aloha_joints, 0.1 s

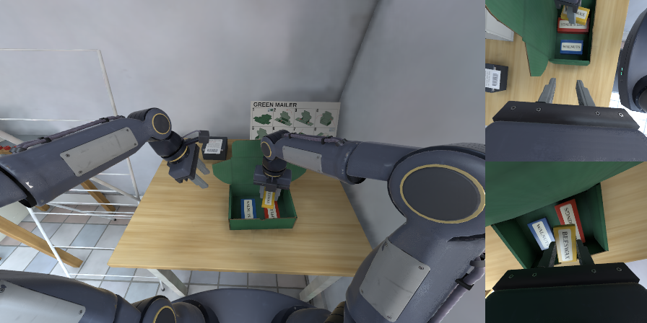R joints -33 27 -9 98 -16 65 43, 426 -75 920, 0 -1 -100, -17 -99 1, 39. L joints 12 4 27 102 -3 65 -73, 410 135 1021, 15 -37 -92, -99 -6 -14, 40. Torso joints 412. Base. Camera 55 4 1431, 73 3 -69, 4 -100 0
[0.205, 0.074, 0.472, 1.778, -0.051, 1.139, -1.280, 0.36, -0.583, 0.465, -0.159, 1.710, -0.275, 1.140, 0.742, 0.35, 0.412, 0.000, 0.000, 0.000]

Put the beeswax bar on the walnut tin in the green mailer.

[0.205, 0.074, 0.472, 1.778, -0.050, 1.139, -1.281, 0.36, -0.623, 0.564, -0.091, 1.630, -0.270, 1.148, 0.666, 0.27, 0.412, 0.000, 0.000, 0.000]
